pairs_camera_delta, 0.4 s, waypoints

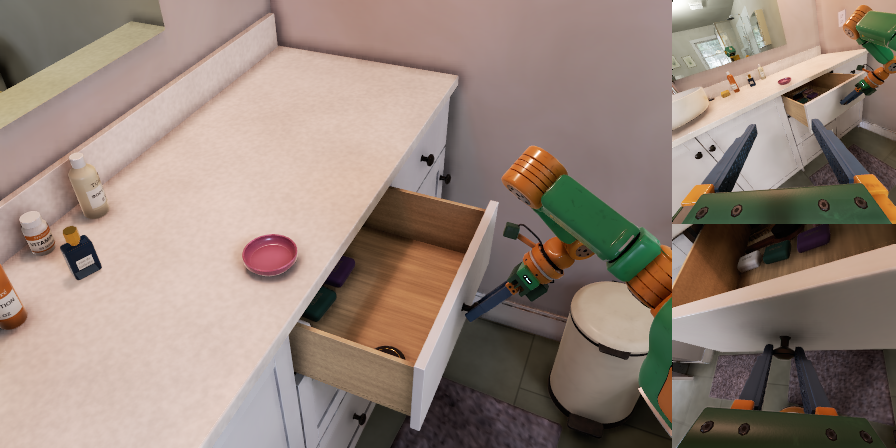R 260 162 1125, -66 59 46, 42 -21 88, 31. L 260 298 596, -59 -32 74, 81 -25 53, 80. Camera 918, -4 -76 -64

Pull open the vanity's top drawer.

R: position x=+1 y=+0 z=+2 rotation rx=-0.4 ry=+0.3 rz=-0.3 grip=+25 | L: position x=+0 y=-1 z=+1 rotation rx=+0.0 ry=-0.1 rz=+0.0
